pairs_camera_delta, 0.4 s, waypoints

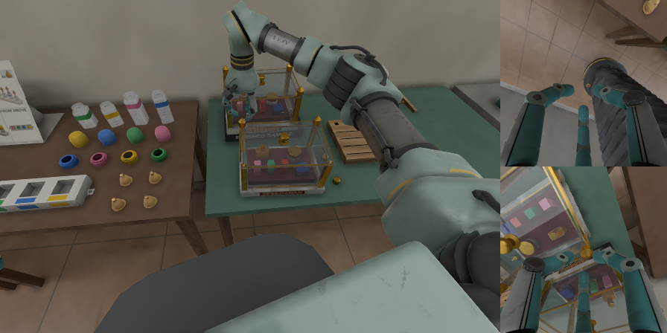R -21 -170 675, 0 62 78, -60 -63 50, 34, tips 0 -25 147, 21 12 146, -21 13 146. L -418 173 327, 0 62 79, 46 -70 55, 34, tips 0 25 146, 21 -13 147, -22 -13 147. Base. Camera 637, 0 -62 -79

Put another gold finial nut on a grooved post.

R: position x=+74 y=+16 z=-23 rotation rx=+0.2 ry=-26.8 rz=-34.2 grip=+1 thumb thumb_x=+0 thumb_y=+0 thumb_z=+0 index index_x=+0 index_y=+0 index_z=+0 middle middle_x=+1 middle_y=+1 middle_z=+0 | L: position x=+1 y=+0 z=+0 thumb thumb_x=+0 thumb_y=+0 thumb_z=+0 index index_x=+0 index_y=+0 index_z=+0 middle middle_x=+0 middle_y=+0 middle_z=+0 | base forward=+0 left=+0 turn_left=+0.0
